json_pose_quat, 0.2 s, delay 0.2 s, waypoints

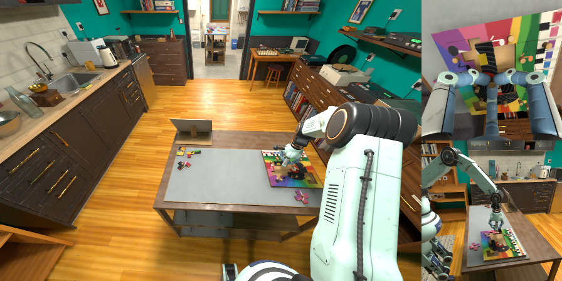R 530 -199 893, -1 1 -100, 77 -64 -1, 7, tips 0 -11 132, 10 6 132, -9 6 132. Base. Camera 50 213 1563, 70 2 -72, 3 -100 0
{"arm": {"position": [0.530, -0.199, 0.893], "rotation": [0.007, -0.906, -0.424, 0.001], "gripper": 0.007, "thumb": [0.000, -0.011, 0.132], "index": [0.010, 0.006, 0.132], "middle": [-0.009, 0.006, 0.132]}, "base": [0.000, 0.000, 0.000]}

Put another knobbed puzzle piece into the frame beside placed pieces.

{"arm": {"position": [0.549, -0.267, 0.862], "rotation": [0.000, -0.903, -0.430, 0.000], "gripper": 0.000, "thumb": [0.000, -0.001, 0.125], "index": [-0.004, -0.002, 0.121], "middle": [0.005, -0.002, 0.120]}}
